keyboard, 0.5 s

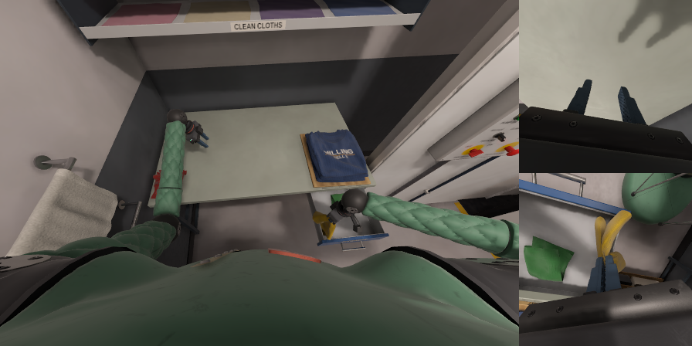R 338 800 238, -4 100 -3, -84 -5 -54, 3. L -308 752 672, 40 91 11, -7 -9 99, 45. Base. Head 0 58. Camera 1664, 0 85 52, 100 0 0

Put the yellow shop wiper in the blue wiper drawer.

R> d34 f23 w22 k4 j6 x3
